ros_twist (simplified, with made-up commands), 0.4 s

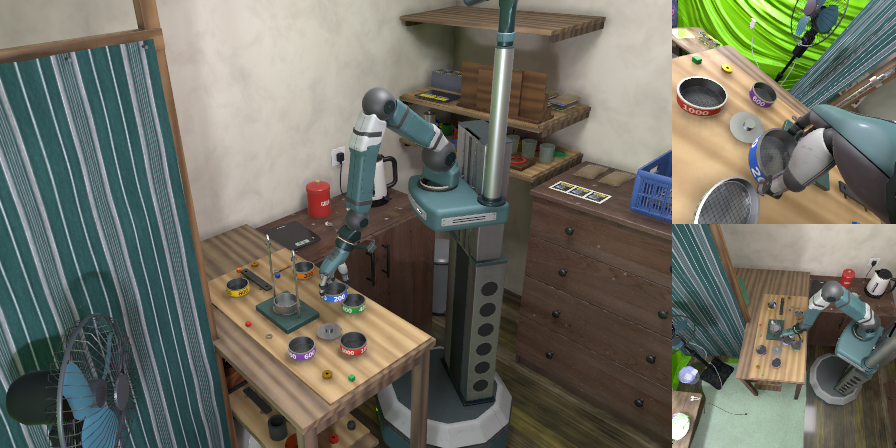R 468 229 109, -2 4 -100, 91 41 0, 50, tips 15 2 125, 15 89 126, 6 45 63. Base. Camera 659 1692 1116, -13 -88 -46, -98 17 -5

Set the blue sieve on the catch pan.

twist: {linear: {x: 0.185, y: -0.100, z: 0.016}, angular: {x: 0.05, y: 0.03, z: -0.39}}
gripper: {position: 0.035}
thumb: {thumb_x: 0.000, thumb_y: 0.000, thumb_z: 0.000}
index: {index_x: 0.000, index_y: 0.000, index_z: 0.000}
middle: {middle_x: 0.000, middle_y: 0.000, middle_z: 0.000}
cmd_vel: {linear: {x: 0.000, y: 0.000}, angular: {z: 0.000}}
